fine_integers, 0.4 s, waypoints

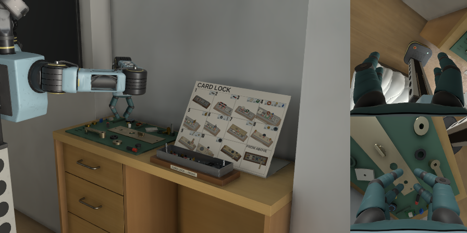R 453 -205 98, -12 -2 -99, -76 65 7, 20, tips 19 -18 132, 19 18 131, -19 19 132, -19 -18 131. L 299 301 256, 0 0 -100, 39 -92 0, 112, tips 19 66 131, 19 -66 131, -19 -66 131, -19 66 131. Base. Camera -967 -1399 613, 81 52 -27, 54 -84 0
45345,-20534,9770,12713,-27464,-412,2035,1859,-1807,13163,1857,1848,13130,-1857,1866,13150,-1857,-1844,13131,29893,30133,25648,-30776,-6212,-40,11170,1857,6609,13105,1857,-6607,13105,-1857,-6607,13105,-1857,6612,13102,0,0,0

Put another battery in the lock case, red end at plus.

49220,-9072,6878,10722,-28634,444,2039,1859,-1812,13160,1857,1857,13125,-1857,1873,13145,-1857,-1852,13127,29893,30239,25611,-30790,-6215,-30,11170,1857,6610,13104,1857,-6607,13105,-1857,-6607,13105,-1857,6613,13102,0,10,-2
